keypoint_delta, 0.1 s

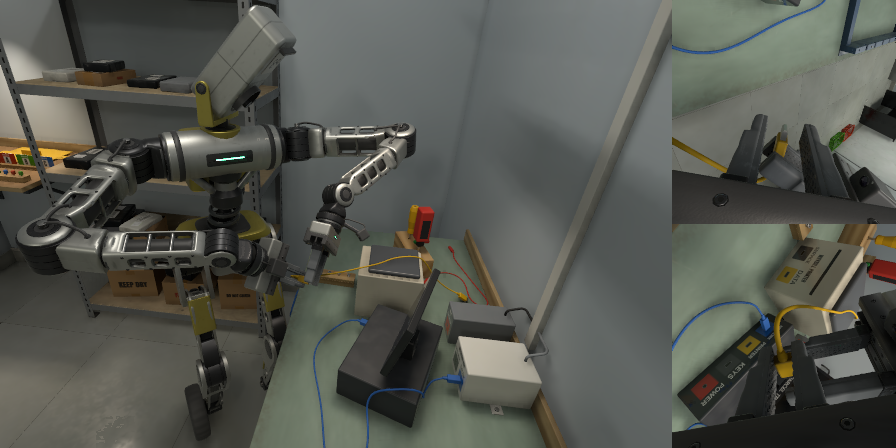R -56 507 676, 68 61 40, 25 -71 66, 15. L -27 502 671, -25 71 -66, -25 -70 -67, 30. Base. Camera 697, 3 47 88, 100 -5 0

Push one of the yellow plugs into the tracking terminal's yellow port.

R500500500503490509496511490 L502495505 B500500500
